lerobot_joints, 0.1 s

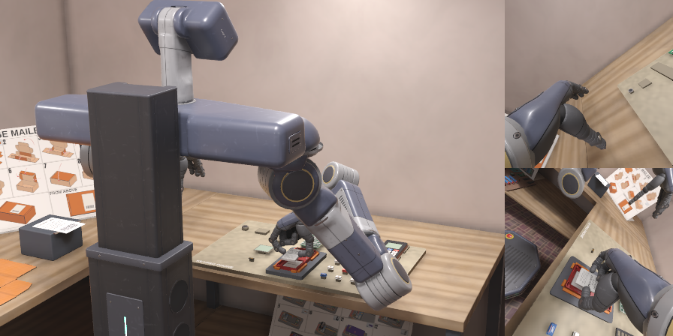R joints 49 41 -70 106 71 -90 -46, 384 -81 42, 0 1 -100, 1 100 1, 19, tips 17 22 107, 17 69 108, 6 44 66, -10 41 59, -21 40 54. L joints 7 25 8 128 9 -101 -9, 467 251 161, 26 0 -97, -97 0 -26, 96, tips 15 12 123, 21 -106 124, 4 -106 125, -13 -107 122, -28 -104 102. Torso joints 520. Base. Camera -1191 -782 760, 86 44 -28, 45 -89 -2
{"right_j1.pos": 48.8, "right_j2.pos": 40.8, "right_j3.pos": -70.0, "right_j4.pos": 105.9, "right_j5.pos": 71.4, "right_j6.pos": -90.1, "right_j7.pos": -45.8, "right_grip.pos": 20, "right_thumb_x.pos": 16.8, "right_thumb_y.pos": 22.2, "right_thumb_z.pos": 106.7, "right_index_x.pos": 16.9, "right_index_y.pos": 68.6, "right_index_z.pos": 108.3, "right_middle_x.pos": 6.0, "right_middle_y.pos": 43.9, "right_middle_z.pos": 66.5, "right_ring_x.pos": -10.3, "right_ring_y.pos": 41.5, "right_ring_z.pos": 58.9, "right_little_x.pos": -21.5, "right_little_y.pos": 40.5, "right_little_z.pos": 53.7, "left_j1.pos": 7.2, "left_j2.pos": 24.5, "left_j3.pos": 7.6, "left_j4.pos": 127.7, "left_j5.pos": 9.1, "left_j6.pos": -101.2, "left_j7.pos": -9.4, "left_grip.pos": 100, "left_thumb_x.pos": 15.0, "left_thumb_y.pos": 12.0, "left_thumb_z.pos": 123.1, "left_index_x.pos": 21.1, "left_index_y.pos": -105.7, "left_index_z.pos": 124.2, "left_middle_x.pos": 4.0, "left_middle_y.pos": -106.2, "left_middle_z.pos": 125.3, "left_ring_x.pos": -12.6, "left_ring_y.pos": -106.9, "left_ring_z.pos": 121.5, "left_little_x.pos": -28.2, "left_little_y.pos": -104.4, "left_little_z.pos": 102.2, "t1.pos": 520.1, "forward.pos": 0.0, "left.pos": 0.0, "turn_left.pos": 0.0}

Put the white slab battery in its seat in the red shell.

{"right_j1.pos": 49.7, "right_j2.pos": 39.9, "right_j3.pos": -70.5, "right_j4.pos": 105.7, "right_j5.pos": 71.2, "right_j6.pos": -89.8, "right_j7.pos": -47.1, "right_grip.pos": 16, "right_thumb_x.pos": 16.5, "right_thumb_y.pos": 23.8, "right_thumb_z.pos": 105.5, "right_index_x.pos": 17.1, "right_index_y.pos": 64.0, "right_index_z.pos": 106.7, "right_middle_x.pos": 6.0, "right_middle_y.pos": 43.9, "right_middle_z.pos": 66.4, "right_ring_x.pos": -10.4, "right_ring_y.pos": 41.7, "right_ring_z.pos": 58.4, "right_little_x.pos": -21.1, "right_little_y.pos": 40.4, "right_little_z.pos": 53.8, "left_j1.pos": 7.2, "left_j2.pos": 24.5, "left_j3.pos": 7.6, "left_j4.pos": 127.7, "left_j5.pos": 9.1, "left_j6.pos": -101.2, "left_j7.pos": -9.4, "left_grip.pos": 100, "left_thumb_x.pos": 15.0, "left_thumb_y.pos": 12.0, "left_thumb_z.pos": 123.1, "left_index_x.pos": 21.1, "left_index_y.pos": -105.7, "left_index_z.pos": 124.2, "left_middle_x.pos": 4.0, "left_middle_y.pos": -106.2, "left_middle_z.pos": 125.3, "left_ring_x.pos": -12.6, "left_ring_y.pos": -106.9, "left_ring_z.pos": 121.5, "left_little_x.pos": -28.2, "left_little_y.pos": -104.4, "left_little_z.pos": 102.2, "t1.pos": 520.1, "forward.pos": -0.1, "left.pos": 0.2, "turn_left.pos": 0.0}
